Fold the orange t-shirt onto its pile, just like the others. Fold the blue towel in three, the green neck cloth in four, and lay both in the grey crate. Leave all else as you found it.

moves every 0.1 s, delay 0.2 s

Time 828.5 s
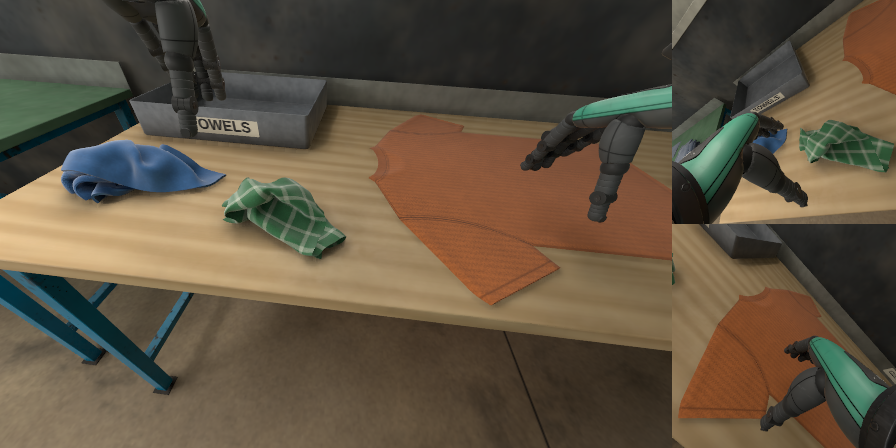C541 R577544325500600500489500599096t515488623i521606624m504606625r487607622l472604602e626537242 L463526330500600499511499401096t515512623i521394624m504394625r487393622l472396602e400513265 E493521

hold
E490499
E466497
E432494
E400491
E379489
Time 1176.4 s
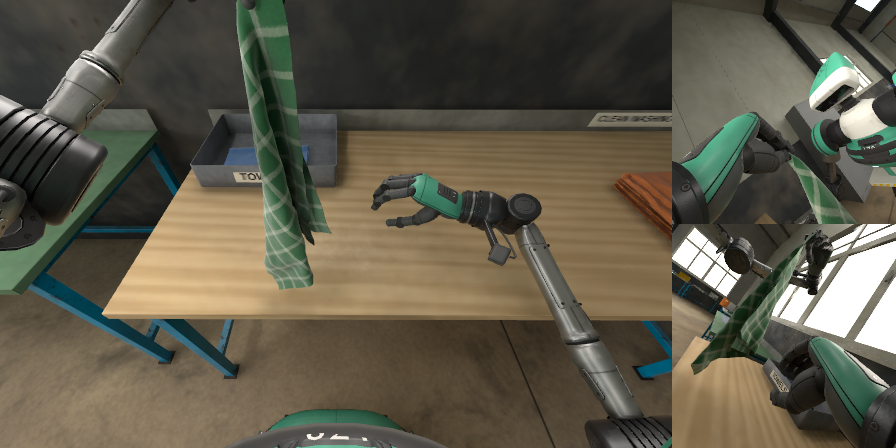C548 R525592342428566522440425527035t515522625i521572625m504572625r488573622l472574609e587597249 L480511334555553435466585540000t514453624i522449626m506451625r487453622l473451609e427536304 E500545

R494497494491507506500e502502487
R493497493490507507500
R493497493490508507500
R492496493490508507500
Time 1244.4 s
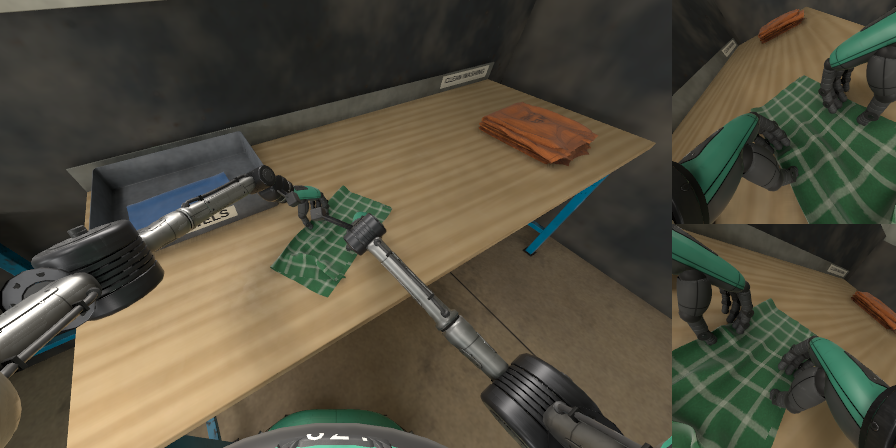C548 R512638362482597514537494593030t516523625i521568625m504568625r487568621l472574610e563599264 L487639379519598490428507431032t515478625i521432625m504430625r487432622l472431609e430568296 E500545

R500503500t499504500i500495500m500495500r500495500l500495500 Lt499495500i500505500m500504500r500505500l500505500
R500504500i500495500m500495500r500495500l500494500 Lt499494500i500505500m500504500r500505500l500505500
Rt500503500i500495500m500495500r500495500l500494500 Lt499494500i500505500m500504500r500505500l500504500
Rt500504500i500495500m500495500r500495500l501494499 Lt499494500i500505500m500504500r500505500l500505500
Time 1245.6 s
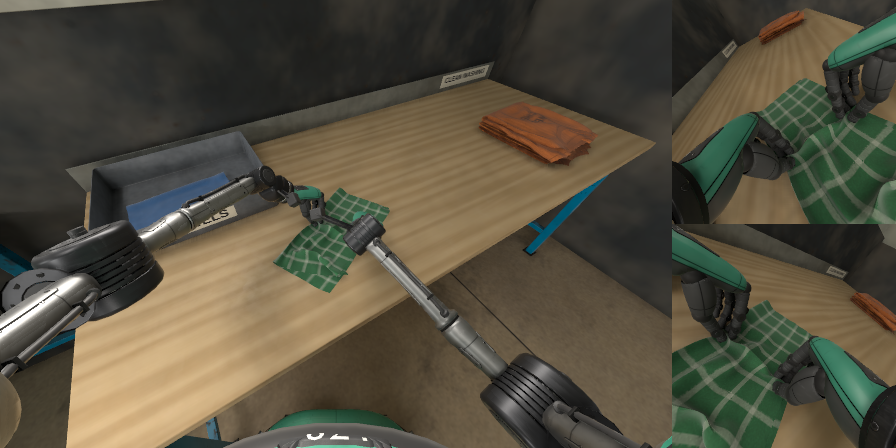C548 R512638362483597515537493592001t516535625i521551626m504551625r487549622l472553609e562599264 L487639379519598490428507431001t516463625i522449626m504446626r487452622l473451609e430568296 E500545

Rt501524491i498488495m500495497
Rt503537482i497480491m501492495 Lm500506499
Rt504540479i497477489m501490495 L497505499t500482494i499510496m500504497
Lt502469487i498517493m501507496
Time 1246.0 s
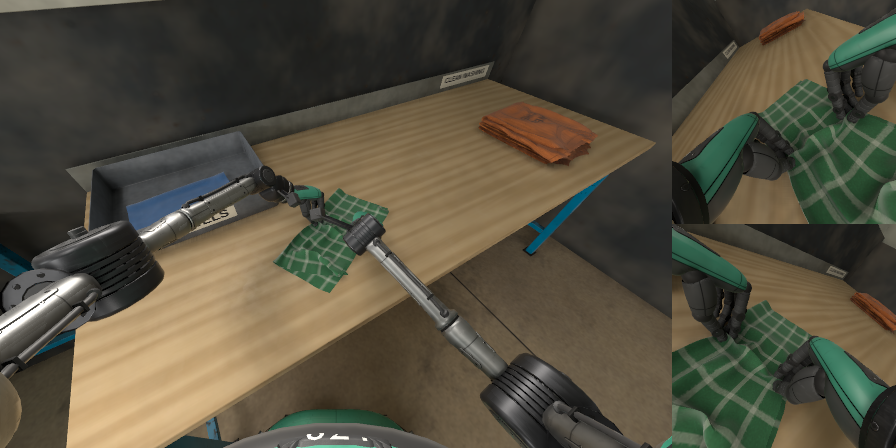C548 R512638362483597515537493592000t516537625i521551626m504550625r487547622l472549609e562599264 L487639380519598491428508431000t516464625i521448626m504450626r487453622l473451609e430568296 E500545

Lt504459479i497523489m501510494
hold
Rt504540479 Lt503459478i495522489
Lm501512494
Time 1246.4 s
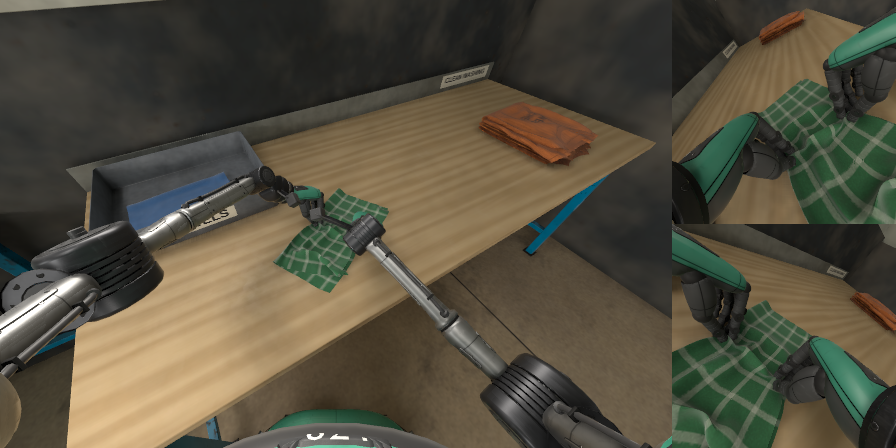C548 R512638362483597515537493592000t516537625i521551626m503549625r487547621l472549609e563599264 L487639379519598490428508431000t517463625i522449626m504449626r487453622l473451609e430568296 E500545

hold
R501504500
Lm497511494
hold
hold
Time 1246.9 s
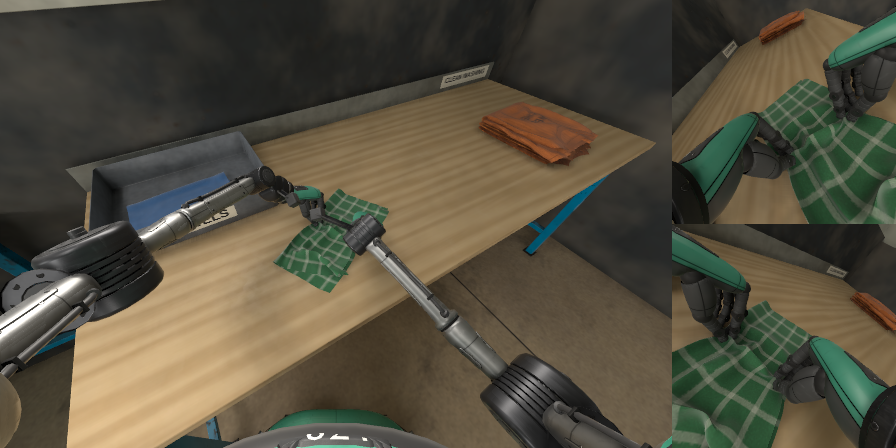C548 R512638362483597515537493592000t516537625i522551626m503549625r487547621l472549609e563599264 L487639379519598490428507431000t517462625i522448626m508449626r487453622l473451609e430568296 E500545

Lm500512494
R501505500 Li496524488
hold
hold
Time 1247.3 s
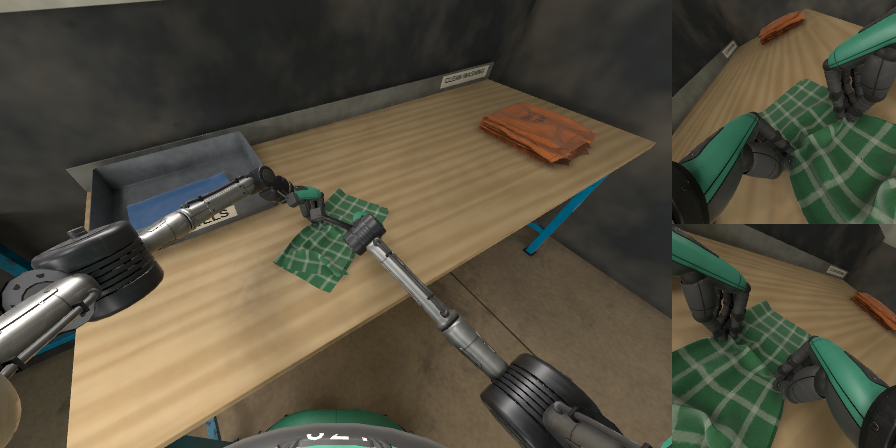C548 R512638362483597515537493592000t516537625i522551626m503549625r487547621l472549609e563599264 L487639379519598490428507431000t517462625i522448626m502449625r487453622l473451609e430568296 E500545

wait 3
L498505500
hold
R501504500
hold
hold
R501500500 L498501500
R501495500499500499500e506497505 L497496500
R502490500t504540478i497476488m502490495e511494509 L498490500
R502486500500500499500e508495508 L499485500499499500500t502463481i496523489m503510495
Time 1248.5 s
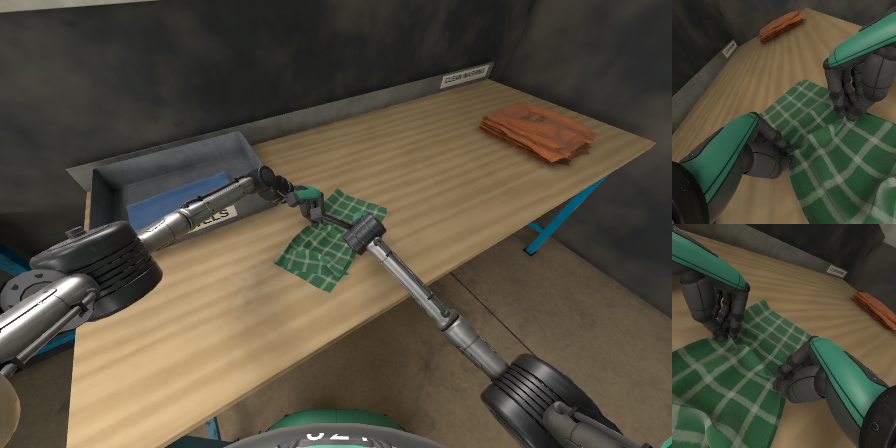C548 R512637361483598514537493592000t517537625i522551626m503549625r487547621l472549609e563599263 L487639379519598490428507431000t517461625i522448626m502450625r487453622l473451609e429568295 E500545

R501484499t504539479e503497505 L499483500t501471487i497519491m503507496
R500483499e501497504 L500483500500500500500t500479492i497515494m503505498
R500482500 L499482500t500480493
R500482500 L499482500
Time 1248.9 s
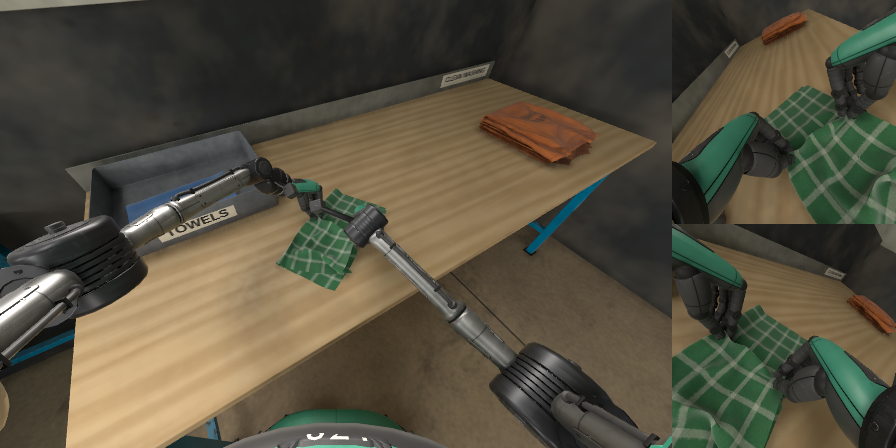C548 R513631361484598514537493593000t517539625i521552626m503546624r487547621l472549609e566597266 L486632379519598489429506430000t517460625i521446627m503450625r487453622l473451609e425566295 E500545

R500483500i497474487 L500483500t500480492
R501483500 L500483500
R501483500 L500483500
R500485500 L500485500
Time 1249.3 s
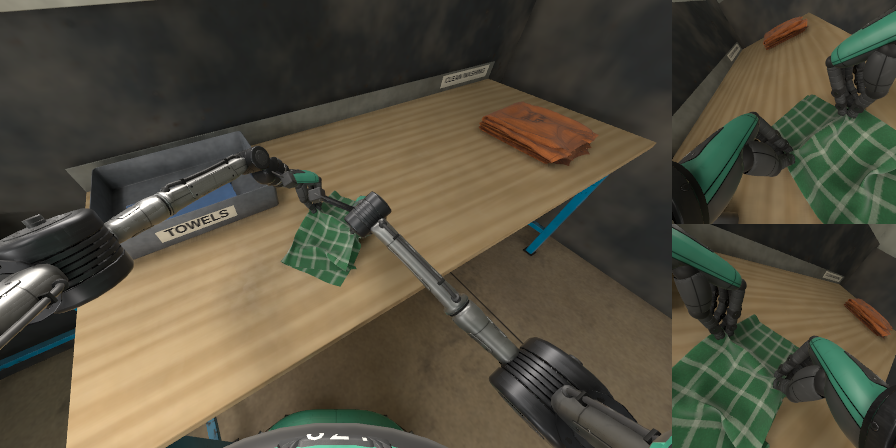C548 R513624361484598514537493593000t517539625i521552626m503546624r487547621l472549609e566596267 L486625379519598490429506430000t517460625i520445627m504450626r487453622l473451609e422563295 E500545

R500488500 L500487500
R500490500 L500490500
R500494500 L500494500
hold
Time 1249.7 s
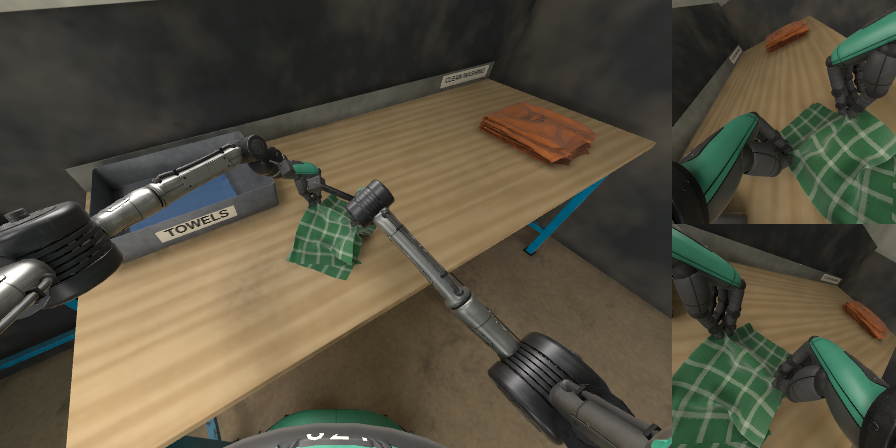C548 R513618361484598514537493593000t517539625i521552626m503546624r487547621l472549609e566596269 L486619379519598490429506430000t517460625i520446627m504450626r487453622l473451609e420561296 E500545

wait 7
L500499500
hold
hold
hold
R500496499 L500496500
R500492499501501500500 L500492500501500499500
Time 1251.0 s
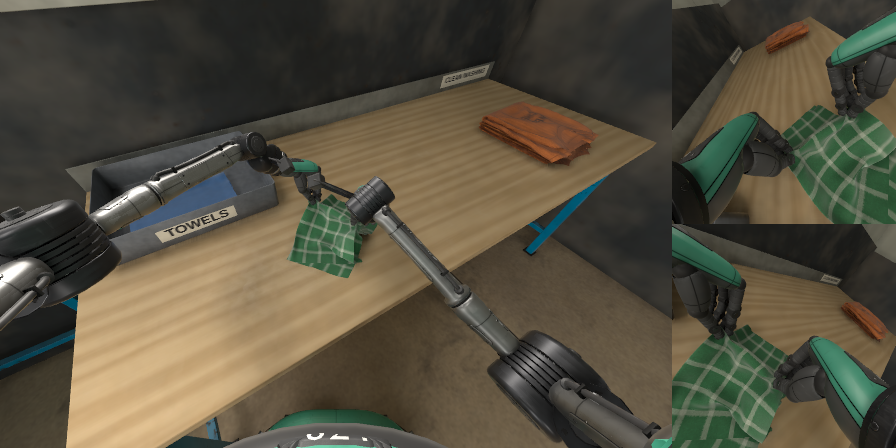C548 R513617361484598514537493593000t517539625i521552626m503546624r487547621l472549609e566595269 L486618379519598489428506430000t517460625i520446627m504450626r487453622l473451609e420560296 E500545

R500490499 L500489500
R500490499501500500500 L499489499501500499500
R500489499501500499500 L500488500501501499500
R500488500501500499500 L500487500501501499500
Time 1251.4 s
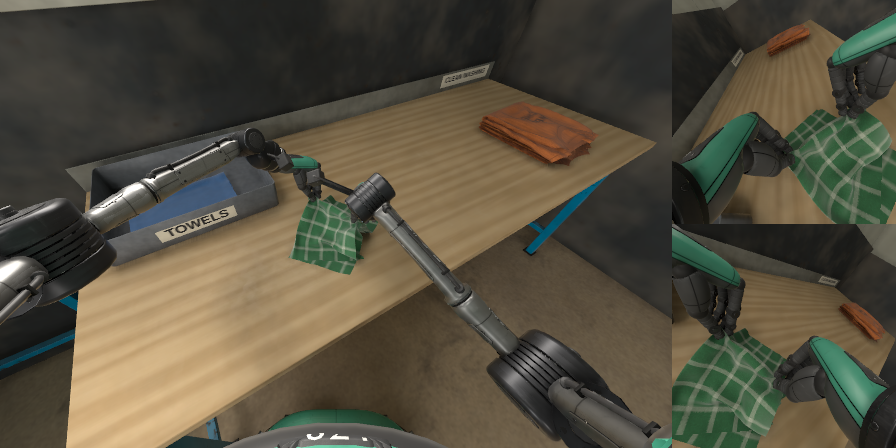C548 R513614361484598515538492592000t517539625i521552626m503546624r487547621l472549609e566595270 L486615379520598490429508430000t517460625i520446627m504450626r487453622l473451609e418560296 E500545

R500487500502500500500 L500486500501500498500
R501487499502500500500 L499486499501500498500
R501486499502500499500 L500485499502500499500e493493500
R500485500 L500483500502500499500e493492500
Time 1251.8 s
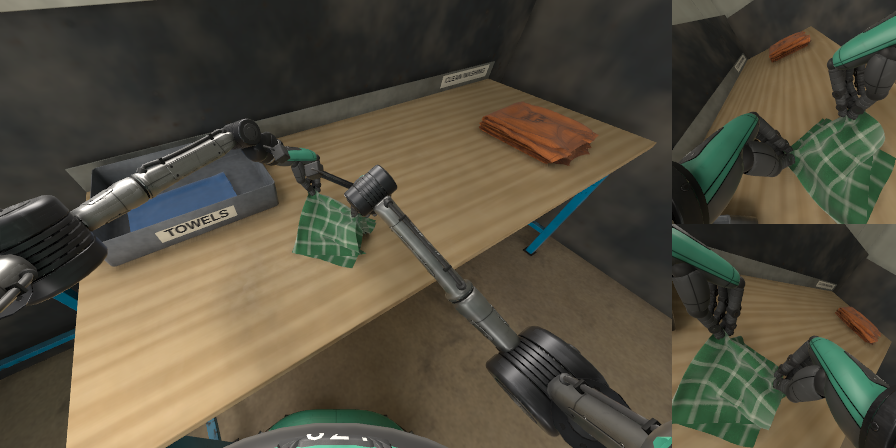C548 R513608361485597517538490592000t517539625i521552626m503546624r487547621l472549609e565595271 L486609379522597492428511431000t517460625i520446627m504450626r487453622l473451609e416559295 E500545

R500485500502500499500e502496506 L500483500502500498500e493494499
R500484500 L499483499502499497500
R500483499503499499500t504539479 L499481498502498497500
R500483499504498499500 L498481498503498497500
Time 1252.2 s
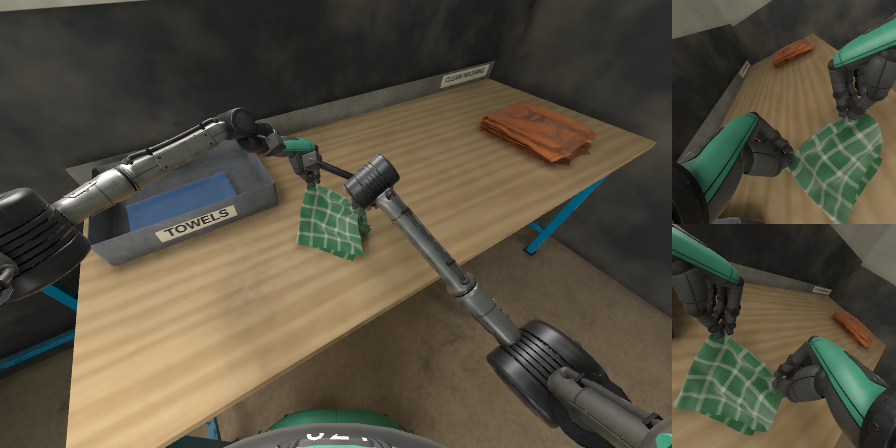C548 R513601361486597520537486592000t517539625i521552626m503546624r487547621l472549609e566593273 L486601379525597495429515431000t517460625i520446627m504450626r487453622l473451609e412555295 E500545

R500483500504497499500 L499480498504497497500
R501482500504497499500m502492496 L498480497503497497500
R501482500504497498500 L498481497503497496500
R501482501504497498500 L498482498504497496500
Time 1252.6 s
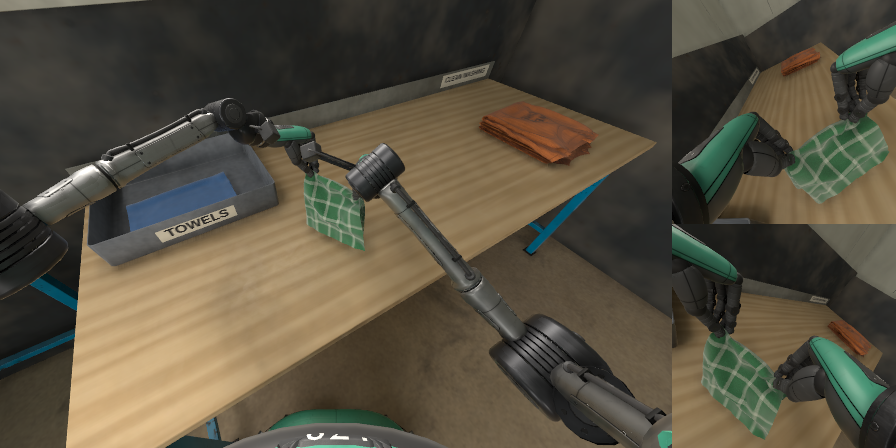C548 R513594361487596525534480592000t517539625i521552626m504546624r487547621l472549609e567592274 L486592379529596501433521429000t517460625i520446627m504450626r487453622l473451609e407554292 E500545

R501483502505497499500 L498484497504496497500
R502483501505497499500 L498485497504495497500
R502484501505496498500 L497486497504494497500
R501485502506495499500 L497486498505493496500
